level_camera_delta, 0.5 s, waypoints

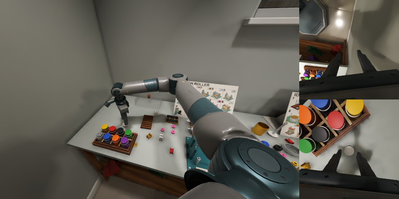R -180 555 499, 0 100 0, -51 0 86, 54. L -552 340 -18, -3 96 26, -99 0 -10, 58. Base. Head -36 36. Camera 609, 0 59 81, 100 0 0

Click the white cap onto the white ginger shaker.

R500520500500501500500 L500500500500500500500 B500500500 E501500
